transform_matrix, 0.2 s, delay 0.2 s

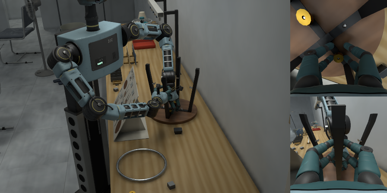R 300 249 219, -31 95 0, 95 31 1, 15, tips 19 -15 131, 19 16 130, -19 16 130, -19 -16 130. L 278 346 44, 2 9 -100, 95 -30 0, 22, tips 19 19 131, 19 -19 131, -19 -20 131, -19 21 131. Base. Camera 1266 -1073 1025, -57 68 -46, 78 62 -5
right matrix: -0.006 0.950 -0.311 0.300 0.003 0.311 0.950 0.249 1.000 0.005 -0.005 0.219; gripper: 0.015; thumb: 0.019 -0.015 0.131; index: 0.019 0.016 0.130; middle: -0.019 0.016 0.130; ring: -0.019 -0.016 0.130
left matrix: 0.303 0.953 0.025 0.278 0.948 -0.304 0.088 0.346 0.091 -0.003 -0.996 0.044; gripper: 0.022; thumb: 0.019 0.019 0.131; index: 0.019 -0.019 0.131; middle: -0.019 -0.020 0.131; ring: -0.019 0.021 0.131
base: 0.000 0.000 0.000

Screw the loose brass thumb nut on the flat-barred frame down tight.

right matrix: -0.005 0.950 -0.311 0.300 0.003 0.311 0.950 0.249 1.000 0.004 -0.004 0.220; gripper: 0.000; thumb: 0.019 -0.007 0.127; index: 0.019 0.004 0.125; middle: -0.019 0.002 0.125; ring: -0.019 -0.004 0.126
left matrix: -0.706 0.705 -0.067 0.260 0.702 0.709 0.065 0.342 0.093 -0.002 -0.996 0.044; thumb: 0.019 0.018 0.131; index: 0.019 -0.018 0.131; middle: -0.019 -0.020 0.130; ring: -0.019 0.018 0.131
